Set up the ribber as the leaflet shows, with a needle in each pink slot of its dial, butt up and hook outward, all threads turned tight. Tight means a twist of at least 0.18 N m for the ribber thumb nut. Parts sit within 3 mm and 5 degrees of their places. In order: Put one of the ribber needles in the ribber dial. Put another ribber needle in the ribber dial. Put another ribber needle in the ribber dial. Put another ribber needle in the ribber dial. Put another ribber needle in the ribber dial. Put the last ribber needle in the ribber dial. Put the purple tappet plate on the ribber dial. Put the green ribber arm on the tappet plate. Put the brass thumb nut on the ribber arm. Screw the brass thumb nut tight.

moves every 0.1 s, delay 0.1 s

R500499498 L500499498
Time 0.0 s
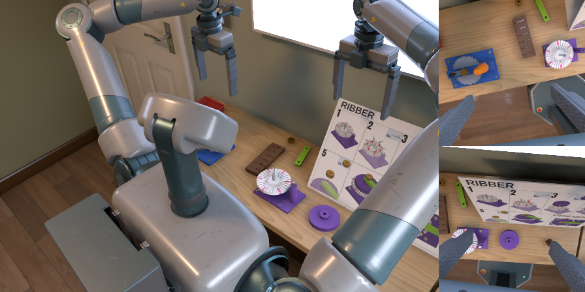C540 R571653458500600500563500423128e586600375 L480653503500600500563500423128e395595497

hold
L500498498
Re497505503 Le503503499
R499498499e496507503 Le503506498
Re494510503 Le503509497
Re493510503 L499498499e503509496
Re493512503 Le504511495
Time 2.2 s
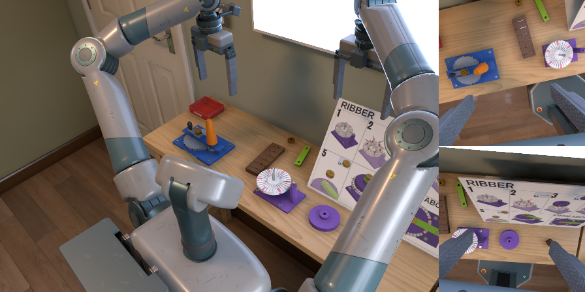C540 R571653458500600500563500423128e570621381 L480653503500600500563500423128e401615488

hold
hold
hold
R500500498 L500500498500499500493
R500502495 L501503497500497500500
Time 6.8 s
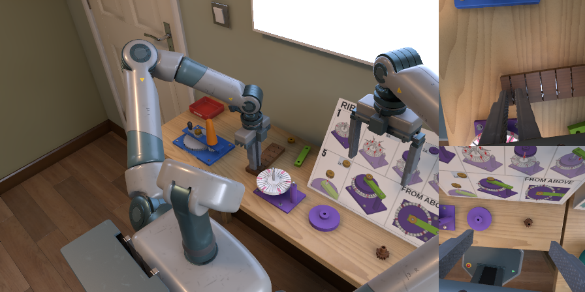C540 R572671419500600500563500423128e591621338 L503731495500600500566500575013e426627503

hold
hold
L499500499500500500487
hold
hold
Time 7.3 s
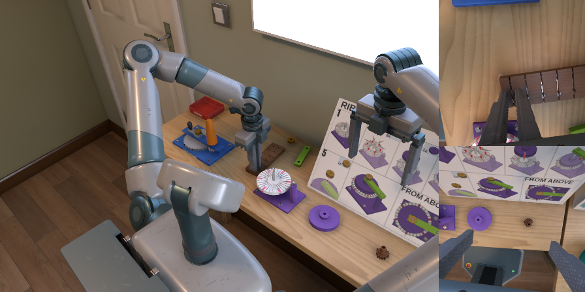C540 R572671419500600500563500423128e591621338 L503732495500600500566500575000e426627503

hold
hold
hold
L500496499
L500493499
L500487498501499500500
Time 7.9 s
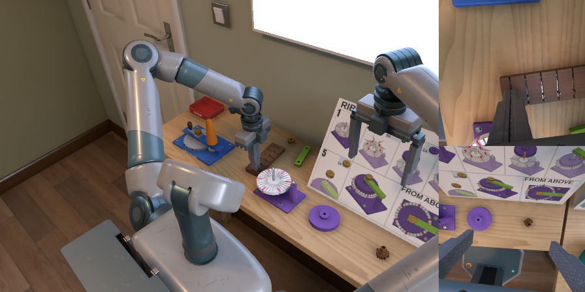C540 R572671419500600500563500423128e591621338 L503731495500600500566500575000e426627503

L500482497501497500500
L502476494500490500500e496499499
L504473491500481500500e497497498
L506470485500469500500e500496497
L507469481500460500500e505490492
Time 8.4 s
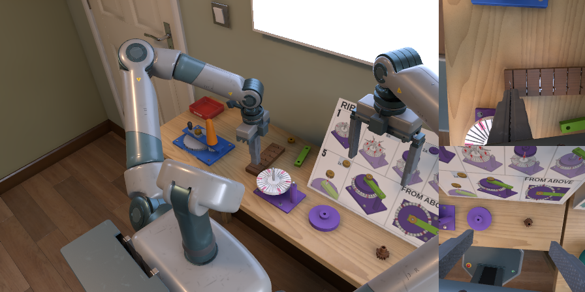C540 R572671419500600500563500423128e591621338 L504723493500600500554500584000e424625502

L508470477500454500500e507491493
L509472477500451500500e509493495
L509476476500450500500e511497498
L509478476500449500500e512499500
L509481475500449500500e513499499
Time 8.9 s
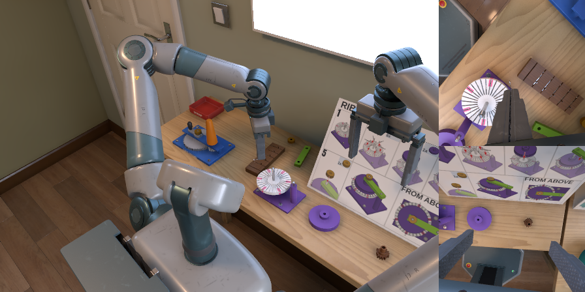C540 R572671419500600500563500423128e591621338 L508710484500600500486500599000e426621499

L510482475500448500500e514498499
L509485475499448500500e516498499
L510487475499448500500e517499500
L509492475500448500500e518501500
L509496475500447500500e520503501
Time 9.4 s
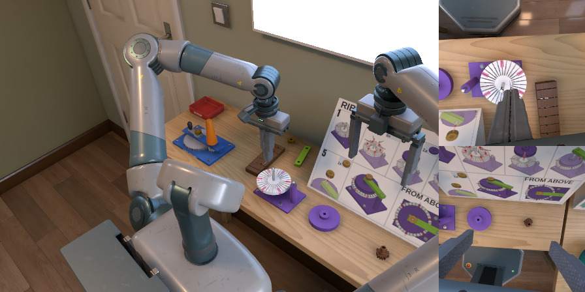C540 R572671419500600500563500423128e591621339 L512704473500600500419500559000e432620498

L509505475500448500500e522505502
L509513476500450500500e524507504
L507526480500458500500e526514509
L506535485500467500500e524516510
L503535490499480500500e519514508
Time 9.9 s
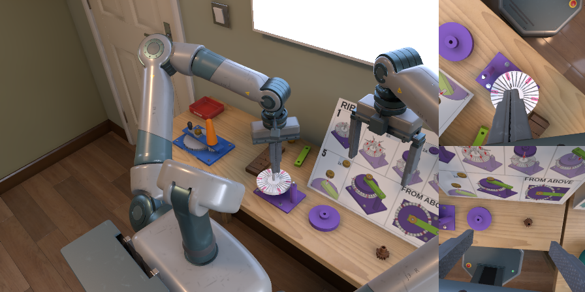C540 R572671419500600500563500423128e591621339 L517711463499600501401500486000e444624501

L501528494499489499500e513510505
L500519497e508507504
L499513499e506506503
L499508499500500500500e505505503
L500505499
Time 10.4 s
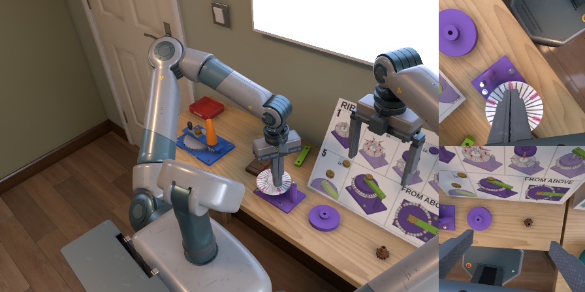C540 R572671419500600500563500423128e591621338 L517720462500600500403500476000e447627502

hold
hold
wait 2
L499500500
L499501500
L499502500
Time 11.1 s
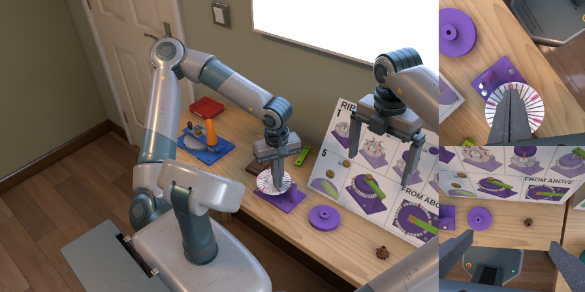C540 R572671419500600500563500423128e591621338 L517721462500600500403500476000e448627503

L500503499
L500503499
L499503499
L499503499
L499503499
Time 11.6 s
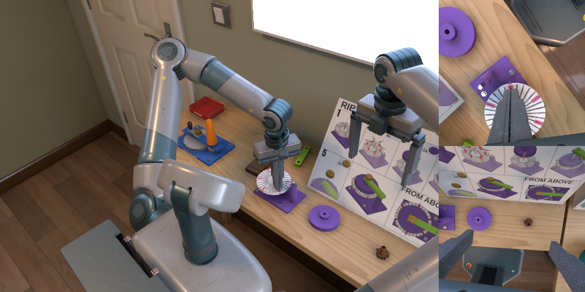C540 R572671419500600500563500423128e591621338 L517723462500600500403500476000e448627503

hold
hold
L499501500500500500513
hold
hold
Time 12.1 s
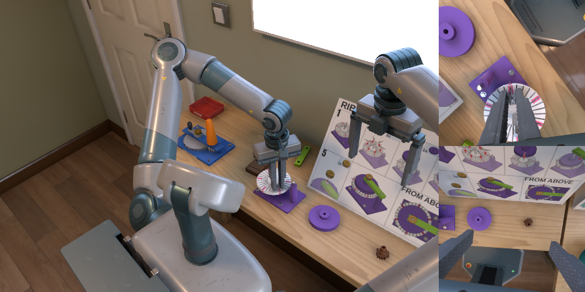C540 R572671419500600500563500423128e591621338 L517724462500600500403500476013e449627503

L500499499
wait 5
L499496499
L499493499
L499488499
L499484500
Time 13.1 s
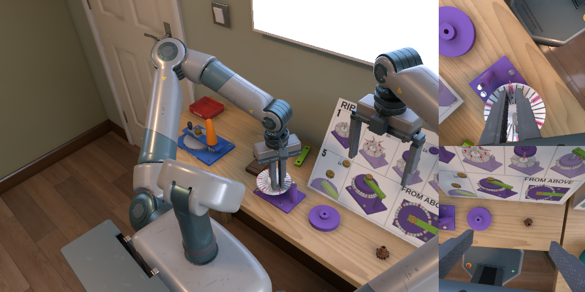C540 R572671419500600500563500423128e591621338 L517722462500600500403500476013e448627502

L499475502500499500500e492495497
L499468506500497500500e487494497
L495463517500491500500e478494499
L492463531500485500500e471497501
L488478545500479500500e468504506
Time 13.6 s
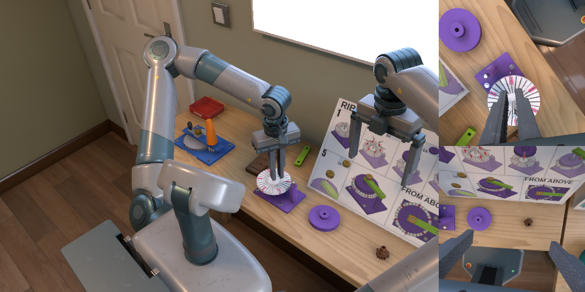C540 R572671419500600500563500423128e591621338 L517710466500600500405500470013e440624501

L486496552500475500500e470513511
L486515555501473500500e475518514
L487527553501474500500e480522515
L488534547501477501500e486522514
L490537540501481501500e490522513
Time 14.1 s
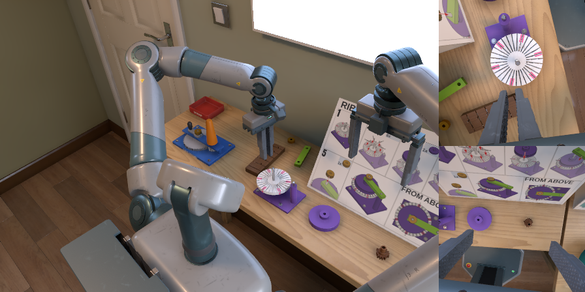C540 R572671420500600500563500423128e591621338 L510713489500600499422500437013e427632507

L492533528501486500500
L495527517501491500500
L497519508
L499513503
L500508500
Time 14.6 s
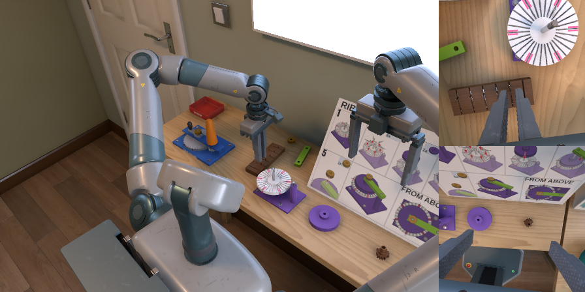C540 R572671420500600500563500423128e591621338 L508725499500600500434500425013e426637510

L500505499
hold
hold
hold
L500503499
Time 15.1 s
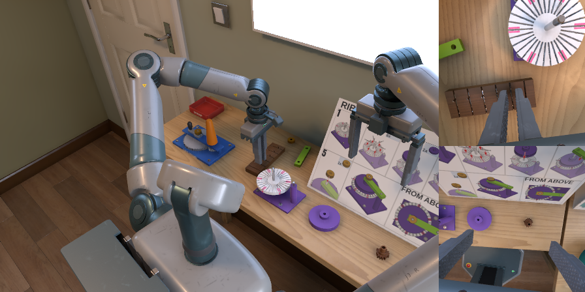C540 R572671419500600500563500423128e591621338 L508728499500600500434500425013e426638510

L500506499
L500509499
L500509499
L500507499
L500504499
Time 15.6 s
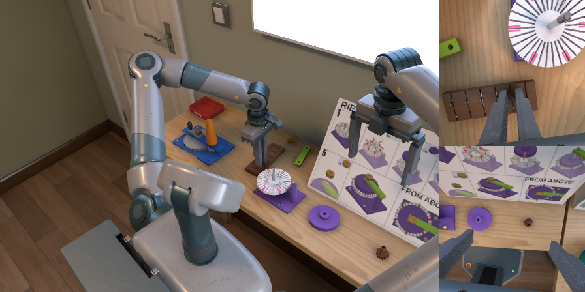C540 R572671420500600500563500423128e591621339 L508731499500600500434500425013e427639511

L500502499
hold
hold
L499499499500500500487
hold
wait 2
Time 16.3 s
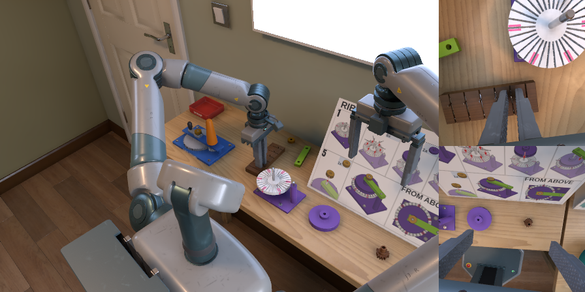C540 R572671419500600500563500423128e591621338 L508732499500600500434500425013e427639511

hold
hold
L500499499
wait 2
L500496499
L500493499
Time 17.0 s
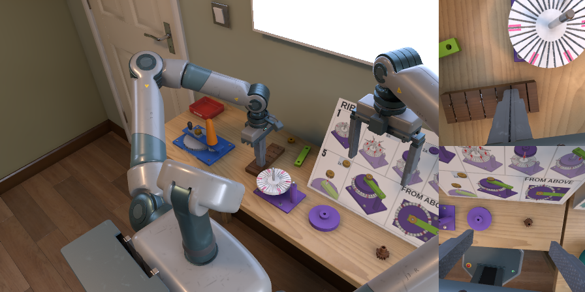C540 R572671419500600500563500423128e591621338 L508732499500600500434500425000e427639511

L500487499500501500500e499499500
L501483498500503500500
L502479494500509500500
L504476490501517500500
L507475484501529500500
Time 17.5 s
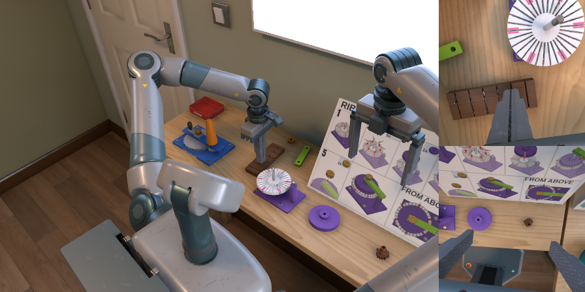C540 R572671420500600500563500423128e591621338 L508727499500600499431500428001e427638510

L510476480500539500500e511496498
L512481476500545500500e515500500
L512486475500548500500e518502501
L512490474500549500500e520501501
L512494474500550500500e521503501
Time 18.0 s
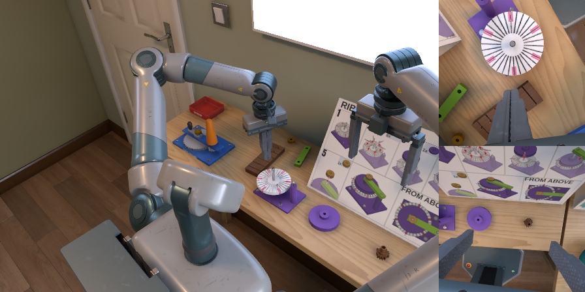C540 R572671420500600500563500423128e591621339 L513717489500600501401500484000e433635509

L513497474499550500500e522504501
L513500475499550500500e523506501
L511502477499545500500e521506502
L509505480500538500500e519507502
L506506485500528500500
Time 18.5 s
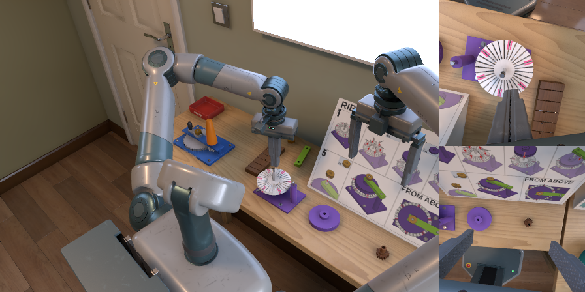C540 R572671419500600500563500423128e591621338 L519717479500600500416500554000e442637510

L504508490500519500500
L503507494500510499500
L501507497500505499500
L500505498
L500503499
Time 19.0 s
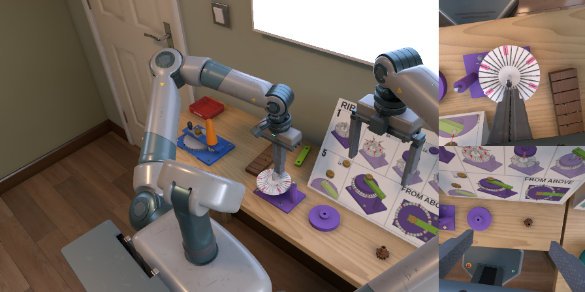C540 R572671419500600500563500423128e591621338 L521720476500600500431500572000e444639510

L500501499
hold
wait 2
L499500499
L499501500
L499502500
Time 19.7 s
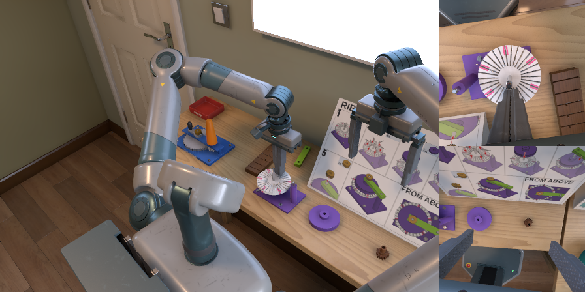C540 R572671419500600500563500423128e591621338 L521722476500600500431500572000e444639510

L500503499
L500503499
L500503499
L499503499
L499503499
